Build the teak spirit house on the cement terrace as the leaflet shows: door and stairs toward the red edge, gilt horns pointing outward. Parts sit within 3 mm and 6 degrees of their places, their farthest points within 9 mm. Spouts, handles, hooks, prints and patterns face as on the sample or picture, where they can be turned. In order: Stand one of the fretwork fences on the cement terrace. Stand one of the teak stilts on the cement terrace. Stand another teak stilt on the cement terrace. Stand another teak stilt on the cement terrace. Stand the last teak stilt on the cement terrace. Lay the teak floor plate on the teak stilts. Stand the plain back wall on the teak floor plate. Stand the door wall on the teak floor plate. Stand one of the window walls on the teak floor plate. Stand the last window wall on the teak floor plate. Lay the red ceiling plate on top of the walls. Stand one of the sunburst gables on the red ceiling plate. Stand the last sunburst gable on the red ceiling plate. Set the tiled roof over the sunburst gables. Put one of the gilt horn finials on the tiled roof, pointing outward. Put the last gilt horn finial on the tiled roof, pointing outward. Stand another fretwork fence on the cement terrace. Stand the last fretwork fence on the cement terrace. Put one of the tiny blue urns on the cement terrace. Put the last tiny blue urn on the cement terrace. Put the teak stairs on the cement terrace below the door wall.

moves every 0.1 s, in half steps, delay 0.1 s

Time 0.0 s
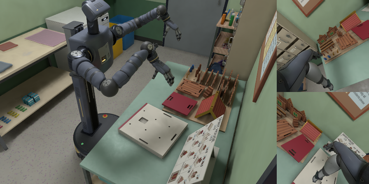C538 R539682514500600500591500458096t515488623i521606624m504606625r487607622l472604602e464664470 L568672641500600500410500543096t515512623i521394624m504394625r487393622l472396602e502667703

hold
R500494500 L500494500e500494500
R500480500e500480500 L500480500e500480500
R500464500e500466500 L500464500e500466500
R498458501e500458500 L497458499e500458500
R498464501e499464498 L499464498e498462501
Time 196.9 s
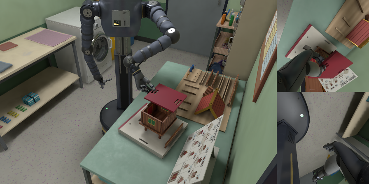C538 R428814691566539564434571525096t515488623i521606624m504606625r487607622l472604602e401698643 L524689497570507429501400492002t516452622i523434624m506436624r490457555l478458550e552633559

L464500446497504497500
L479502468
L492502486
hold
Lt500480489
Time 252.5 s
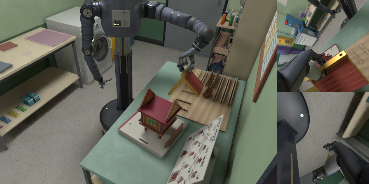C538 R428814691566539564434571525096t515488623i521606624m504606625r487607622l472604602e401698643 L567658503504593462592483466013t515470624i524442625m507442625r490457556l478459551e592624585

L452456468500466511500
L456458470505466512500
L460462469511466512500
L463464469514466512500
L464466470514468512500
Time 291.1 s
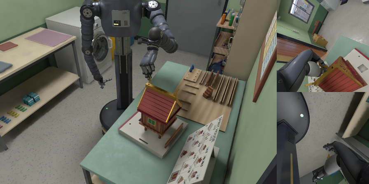C538 R428814691566539564434571525096t515488623i521606624m504606625r487607622l472604602e402698643 L515655482523594474563506578000t515460625i516444626m507455563r490457556l478458551e555654568

hold
hold
L498504504496498501500
L497508506493498501500
L497514506494498500500
L498518504497500500500
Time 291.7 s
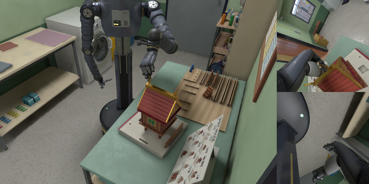C538 R428814691566539564434571525096t515488623i521606624m504606625r487607622l472604602e402698643 L515657482523593472562508578000t515460625i516444626m507455563r490457556l478458551e556656569

L499516501
L500512500
L500508500
hold
hold
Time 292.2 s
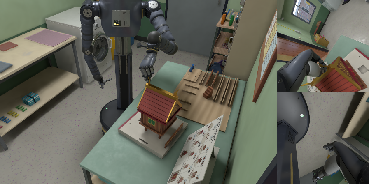C538 R428814691566539564434571525096t515488623i521606624m504606625r487607622l472604602e402698643 L515660483523593471562509578000t515460625i516444626m507455563r490457556l478458551e556658571

hold
hold
hold
L501502499
hold
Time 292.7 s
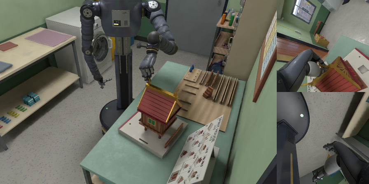C538 R428814691566539564434571525096t515488623i521606624m504606625r487607622l472604602e402698643 L515660483523593471562509578000t515460625i516444626m507455563r490457556l478458551e556658571

hold
L500506500499498499500
L500512500
L500516500497498500500
L500516500
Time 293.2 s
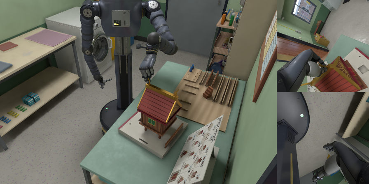C538 R428814691566539564434571525096t515488623i521606624m504606625r487607622l472604602e402698643 L515662483524592470561510578000t515460625i516444626m507455563r490457556l478458551e556659572

L501512501500498500500
hold
L501508499
L501506499
L501506499
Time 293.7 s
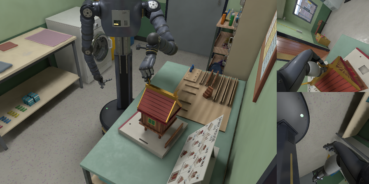C538 R428814691566539564434571525096t515488623i521606624m504606625r487607622l472604602e402698643 L515662483524592469560511579000t515459625i516444626m507455563r490457556l478458551e556660572

hold
L501506499
hold
Lt502492497i502510496
L501504499t501497499i501503499
L501504499500500500500t500501500i500499500
L500502500t500502500i499498500
L500498500t500503500i499497500
L500484500t500504500i499496500
L500466500t500507500i499494500m500502503r500501502l501502502
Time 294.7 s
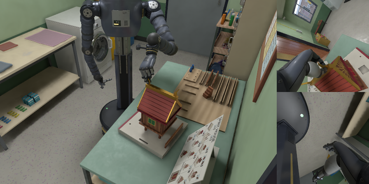C538 R428814691566539564434571525096t515488623i521606624m504606625r487607622l472604602e401698643 L515662483524592469560511579000t515462625i516441626m507455563r490457556l478458551e556660572

L500438500i499497500m500501504r500502506l500501503
L504418504499498501500i500499500m500500506r500501504l501502506
L529444525500490503500m500500504r500501503l500501504
L556486546500480506500m500502505r500500502
L575518558498472507500m500501504l500500502
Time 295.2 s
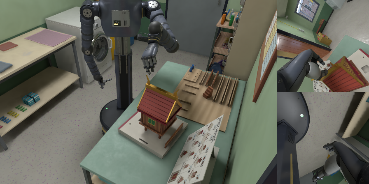C538 R428814691566539564434571525096t515488623i521606624m504606625r487607622l472604602e402698643 L519647486524592470556512582007t515469625i515437626m507456569r490459561l478461556e557654569

L581534561500470508500r500500502
L581540561501472507500m499500502r500500502
L578540561500474506500m499499502r500500502l501500502
L574540560500476506500r500500502
L567536555501480504500
